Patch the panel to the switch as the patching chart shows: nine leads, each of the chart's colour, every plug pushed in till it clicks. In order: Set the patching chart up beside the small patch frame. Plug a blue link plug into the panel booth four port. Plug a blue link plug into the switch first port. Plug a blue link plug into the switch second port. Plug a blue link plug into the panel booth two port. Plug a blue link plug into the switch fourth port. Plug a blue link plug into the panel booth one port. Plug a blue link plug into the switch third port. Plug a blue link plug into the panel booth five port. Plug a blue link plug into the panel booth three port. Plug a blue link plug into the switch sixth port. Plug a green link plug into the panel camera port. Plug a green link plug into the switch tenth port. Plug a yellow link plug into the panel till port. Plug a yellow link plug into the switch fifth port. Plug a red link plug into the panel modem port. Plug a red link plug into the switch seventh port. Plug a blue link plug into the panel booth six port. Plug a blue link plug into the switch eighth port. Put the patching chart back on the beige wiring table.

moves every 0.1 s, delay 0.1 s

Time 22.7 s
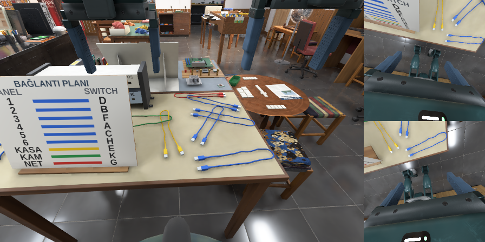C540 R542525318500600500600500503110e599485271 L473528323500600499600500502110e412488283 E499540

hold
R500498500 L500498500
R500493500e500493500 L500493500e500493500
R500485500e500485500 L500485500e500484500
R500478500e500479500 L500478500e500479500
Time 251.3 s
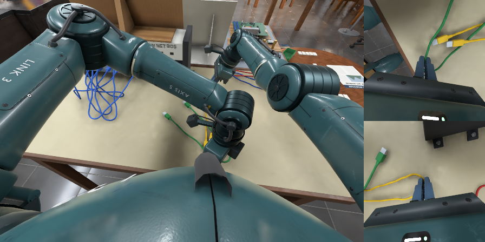C553 R529612383463593504512500599004e554547306 L525609299500600500566500575004e458532323 E508552

L499499484500506500500
L499500491500504500500
L500500497
hold
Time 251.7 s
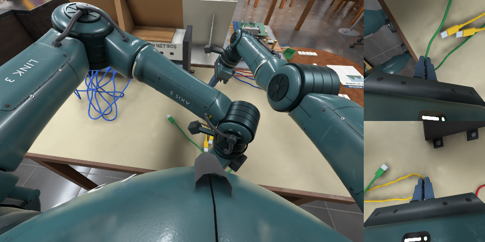C553 R529612383463593505512500599004e554547306 L525609293500600500572500570004e460531322 E508552

hold
L500500500
Re501494500
hold
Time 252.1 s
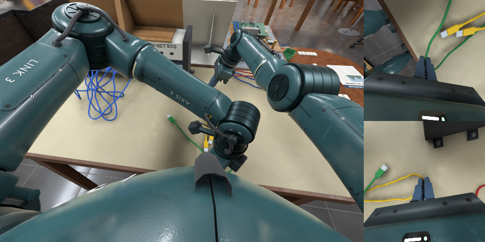C553 R529612383463593504512500599004e554547306 L525609293500600500572500570004e460531322 E508552

hold
hold
hold
R500500500
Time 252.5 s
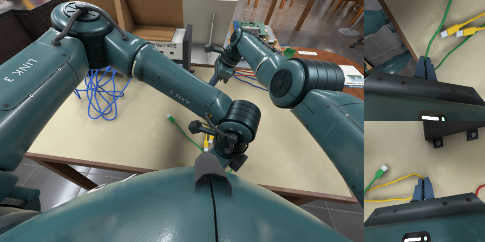C553 R529611383463593505512500599004e554545307 L525608293500600500572500570004e460531322 E508552

L500501500
L500505500
L500510500
L500511500
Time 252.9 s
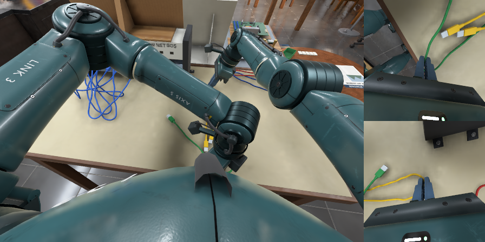C553 R529611383463593504512500599004e554545307 L525609293500600500572500570004e460531322 E508552

R500500500500500500516 L500509500500500500516
hold
L500501500
hold
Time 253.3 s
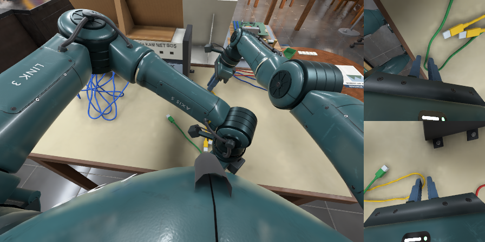C553 R529611383463593504512500599019e554545307 L525613293500600500572500570020e461533322 E508552

R500499500 L500499500
R503492501e500508499 L500491500
R506482501e499522497 L500481500
R508478499 L500475500
